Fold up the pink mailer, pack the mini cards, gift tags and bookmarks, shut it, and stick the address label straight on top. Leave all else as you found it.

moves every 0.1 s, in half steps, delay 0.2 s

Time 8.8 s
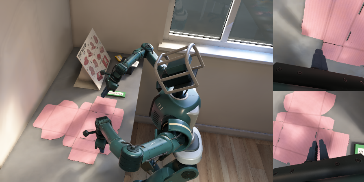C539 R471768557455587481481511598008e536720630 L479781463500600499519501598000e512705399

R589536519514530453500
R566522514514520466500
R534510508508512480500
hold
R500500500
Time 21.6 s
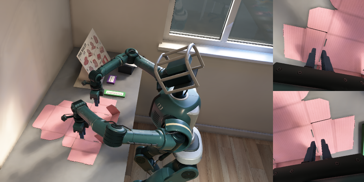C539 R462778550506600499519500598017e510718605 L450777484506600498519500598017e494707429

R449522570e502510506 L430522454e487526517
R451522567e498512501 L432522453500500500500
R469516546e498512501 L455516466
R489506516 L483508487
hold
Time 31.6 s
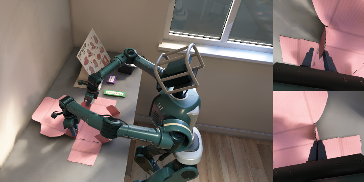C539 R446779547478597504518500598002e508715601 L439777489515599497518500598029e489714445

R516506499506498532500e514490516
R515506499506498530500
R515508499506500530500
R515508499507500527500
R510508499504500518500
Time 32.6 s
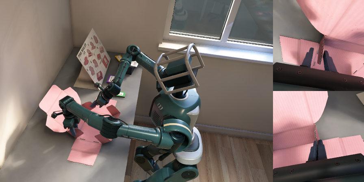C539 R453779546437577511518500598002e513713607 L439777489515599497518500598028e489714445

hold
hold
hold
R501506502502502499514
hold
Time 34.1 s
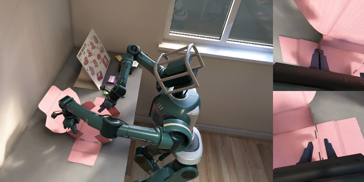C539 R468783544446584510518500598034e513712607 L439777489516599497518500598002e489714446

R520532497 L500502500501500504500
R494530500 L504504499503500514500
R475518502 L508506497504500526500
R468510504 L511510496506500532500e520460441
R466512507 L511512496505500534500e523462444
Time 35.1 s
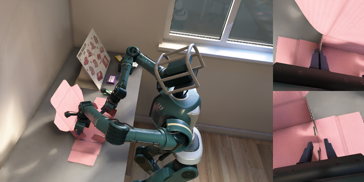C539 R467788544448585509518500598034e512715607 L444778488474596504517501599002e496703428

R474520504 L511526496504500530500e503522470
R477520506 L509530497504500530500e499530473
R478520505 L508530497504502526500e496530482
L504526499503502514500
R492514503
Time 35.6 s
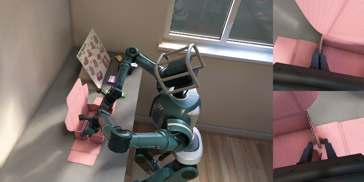C539 R461790545448585509518500598034e511716606 L448780488443582510517500599002e499703419

hold
hold
R494514502501500502486 L498520501499500496500
R494514502501500502466 L498522501500500500500
L498522501
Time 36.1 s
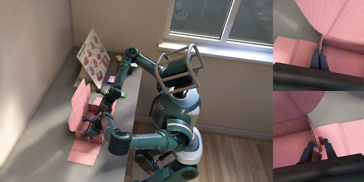C539 R461790545448585510518500598033e511717606 L448781488438578511517500598002e499705417

hold
hold
hold
hold
hold
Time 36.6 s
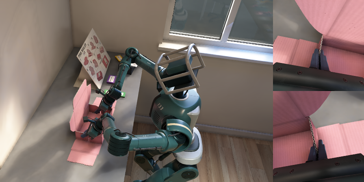C539 R460790545447584509517500599003e511717606 L449781488437577511517500598002e499706417

R502518506
R504520505 L496520499498500494514
R504522505
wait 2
R504522505 L500496500499500498500
L506478498497500486500
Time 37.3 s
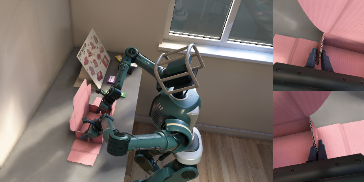C539 R460790544447584509517500599003e511717606 L448784488438578511517500598016e499707417

L513458494495500472506
L515450495494500468500
L515450495494500468500
L515456487493500466500
L513466470495500466490
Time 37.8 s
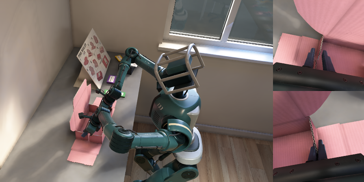C539 R460790544447584509517500599003e511717606 L451775486454589508518500598022e502701417

L508482442495500466500
L503500419494498468490
L494516411495498472500
L486528414495500478500e509522470
L480536416497500484500e506522475
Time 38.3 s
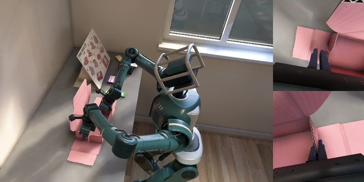C539 R460790544447584509517500599003e511717606 L454769472483598503517500599008e505701411

L477538419497500486492
L475540420496500487500
L477538423496500489500
L487524454
L495510485
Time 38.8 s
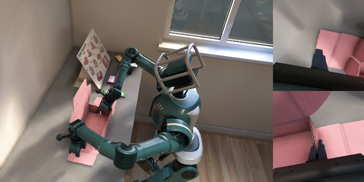C539 R460790544447584509517500599003e511717606 L448778449498600500517500598000e506708404

hold
hold
L499500503
hold
L497500503499500498500
L497500505
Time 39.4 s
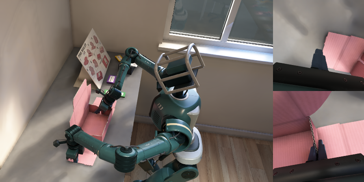C539 R460790544447584509517500599003e511717606 L447781445499600500517500598000e507711402

hold
L498500501
hold
L498502501
L499516503
L497542505
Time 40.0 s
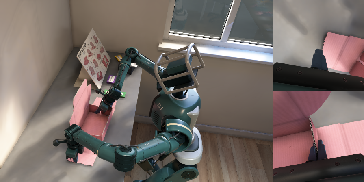C539 R460790544447584509517500599003e511717606 L447780446500600500517500598000e506711403

L497556505e491534499
L498548501
L498532501
L498514501
hold
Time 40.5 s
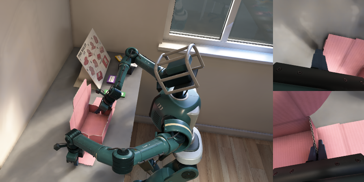C539 R460790544447584509517500599003e511717606 L447790446500600500517500598000e504716403

hold
L501504508
L503504514
L503502520
L503500520
L502490518
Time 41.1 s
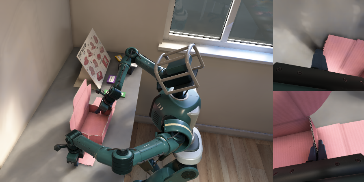C539 R460790544447584509517500599003e511717606 L446791447500600500517500599000e504717404

L502478518
L503464522
R503522501 L504456526
L504458532
L504462537
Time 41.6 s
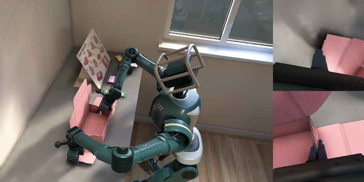C539 R460790545447584510518499598003e511717606 L447787449500600498517502599000e504715404

L506468542508502499500
L507476546514500497500
L508490548524500496500
L508500548532500494500
L507502546535500492500e506516485
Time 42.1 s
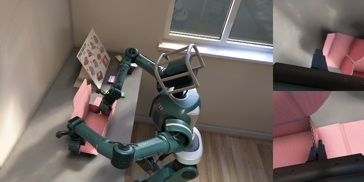C539 R460790545447584510518500598003e511717606 L448776457500600503517497598000e503711406

L505502540536500494500
L502520525526500496500
L499534511514500497500
L499512511502500499500
L501480516494500502500
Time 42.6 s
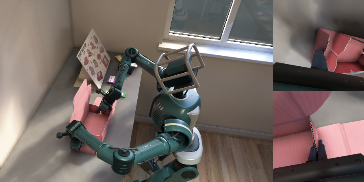C539 R460790545447584510518500598003e511717606 L450777467505595531517468593000e504717403

L503466528492500503500
L506466536492500501510
L505470540490500501507
L506474542486500503516
L505482540482500504500
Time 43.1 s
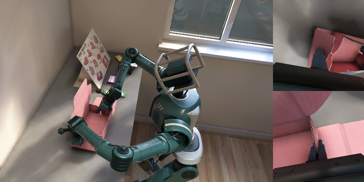C539 R460790545447584509518500598003e511717606 L451774473505596528517471594002e503714406

L503490535480500503526
L502496531480500503500e485472549
L502498531480500504520e487472551
L504504537482500504500
L504510539484500503500
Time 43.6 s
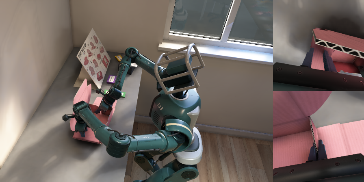C539 R460790545447584510518500598003e511717606 L453769483502599511518488598032e498707418

L502510525490500501500
hold
hold
hold
hold
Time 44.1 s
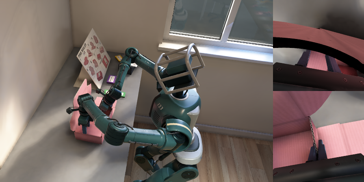C539 R460790545447584510518499598003e511717606 L454770489500600500518500598044e495704428

hold
hold
L497504499
hold
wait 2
L497514505501500515505
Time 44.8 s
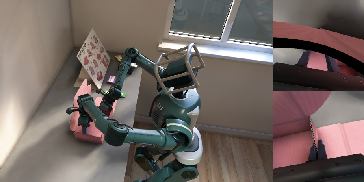C539 R460790545447584510518500598003e511717606 L454770489500600500518500598044e496704428

L495526510503500528500
L494530508506500532500
L494542506506500532494
L491556503508500531500
L488568502509502528484e502510487
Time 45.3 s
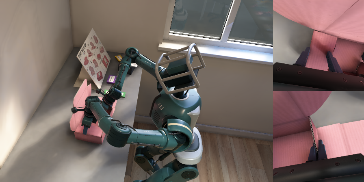C539 R460790545447584510518500598003e511717606 L454771490482598502517501598050e498702425

L487578498511502526500
L485584501512504523480
R492508503499500498500 L491508503499500498504
L492508507
hold
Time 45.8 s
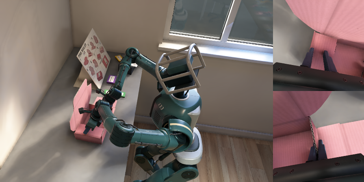C539 R461790545447584510518499598003e511717606 L454772489459591502516505599023e501698422

hold
hold
hold
R496514501 L497504497503500497476
R498520501 L496500495503500497489
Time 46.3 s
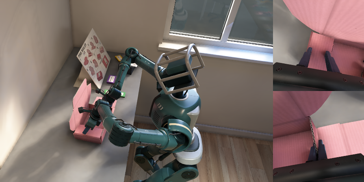C539 R460790545447584510518499598003e511717606 L453772490458591503517505598039e500698423

L496500495505502496500
L496502495505502496513
L496502493503502497500
L496502493503502497518
L496504493504500494500
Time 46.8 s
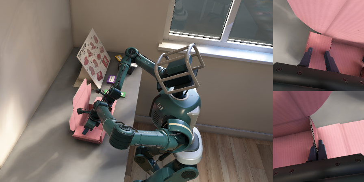C539 R460790545447584510518499598003e511717606 L453772489461592506518502598037e501699420

L496506495506502494511
L496510495513502494500
L497518497520500489493
L499522503517500488500
L503526514513502487488
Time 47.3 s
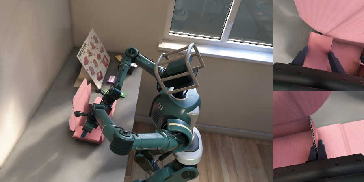C539 R460790545447584510518499598003e511717606 L452772487466593515519492598060e502701415

R497522499 L506530525502502487500
L508534531494502487500
L508534525494502489500
hold
hold
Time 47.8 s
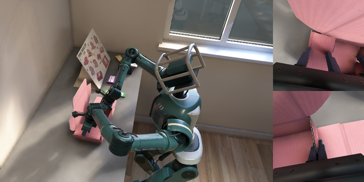C539 R460790545447584510518499598003e511717606 L452772490473595516519489598045e501704416

L504526505492502496500
L500516500480500498504
L498510494479500501500e494480534
L496504489485500501515
L494504483
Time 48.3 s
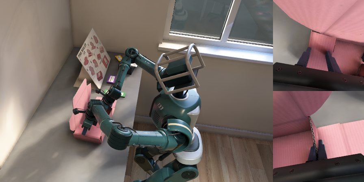C539 R460790545447584510518499598003e511717606 L453772490472596504519501598048e499701421

L494502483499500498511
L493504479
L494504481502500499510
L493506479
L494506481502500499500
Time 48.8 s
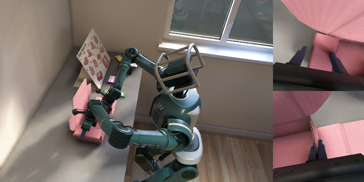C539 R460790545447584510518499598003e511717606 L452772485473596501519505598074e500700421

L495506485
hold
hold
hold
L497512499511500496500
L496518499525500494500
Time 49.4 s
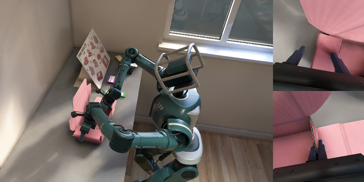C539 R460790545447584510518499598003e511717606 L451772482473596503519502598079e501701417

L498520501532500494500
L497520505532500494488
L499518511527500493500
L501516516522500495480
L503514520
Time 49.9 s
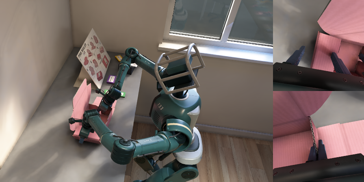C539 R460790545447584510518499598003e511717606 L451774482476595522519482596078e504708407

L503512520499500498492
L503512527494500500500e486484528
L503514527488500502494
L504514526480500503500
L505510522478500503500
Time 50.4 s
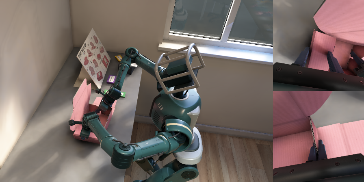C539 R460790545447584511518499598003e511717606 L452775487479591535518469593053e503710407

L501504515486500503500
hold
hold
hold
L499502503486500503500
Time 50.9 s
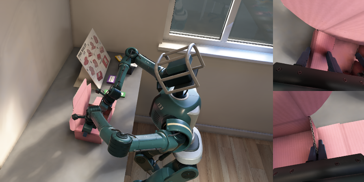C539 R460790545447584511519499598003e511717606 L454776492476595522519482597047e500706415

L497504503472500505496
L496514501477500514500
L493524498489500525489
L492530494497500528500
L492532496503500528484
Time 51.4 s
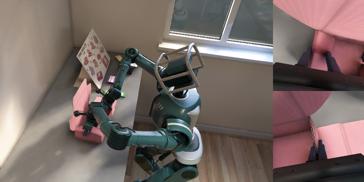C539 R460790545447584510519499598003e511717605 L453777492473596510519495598044e498702422

L494526494504500520500e503502491
L499520496505502509490e503502495
L497514499501500504490
L498514494500500500490
L498530494499500498490
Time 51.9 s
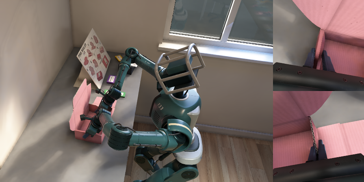C539 R460790545447584511519499598003e511717606 L452782489451587510520500598021e500701420

L499546496e485532501
L499564496e479550501
L499576496e477550508
L499570496496500493500e482536510
R494504502499500498500 L494502502499500498500
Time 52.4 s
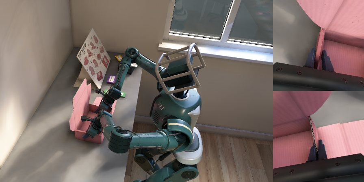C539 R460790545447584511519499598003e511717605 L452783489448585511520499598018e499705418

L495496504499500498494
L497496503500500500500
hold
hold
hold
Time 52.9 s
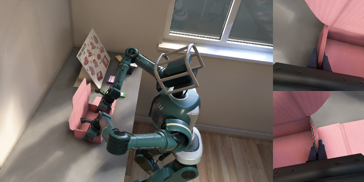C539 R459790546447584510519500598003e511717606 L451786488449585511519499598010e498706418

R499512498 L499504504
R499518498 L499510504
L499514504
L499516504
L501522504
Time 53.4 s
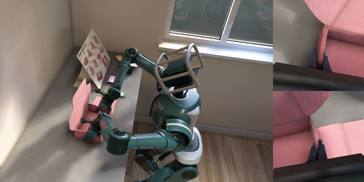C539 R459790546447584511519499598003e511717606 L451786488449585510519500598010e498707418

L501526504
L501526504
L501528504
hold
hold
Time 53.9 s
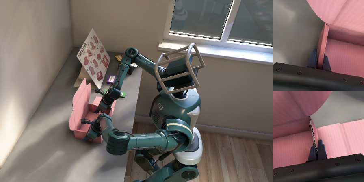C539 R459790546447584511519499598003e511717606 L451788488448585510519500598010e498707419

hold
L499524504
hold
hold
L499518504
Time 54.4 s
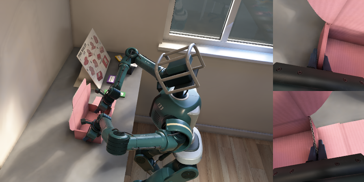C539 R459790546447584511519499598003e511717606 L451788488449585510519500598009e497708419

R499518498500500500510 L499512504
R499516498500500500506 L499510504
R499512498499500498512
R501508502
R503498501499500498512
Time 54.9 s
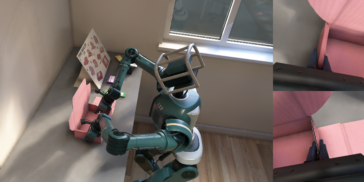C539 R459790545447584511519499598008e511717605 L451788488450586510519500598009e498708419

R510468499497500486500
R518432496496500474516
R520416497493500466500e519454506
R523422505492500465492
R527446537493500466500
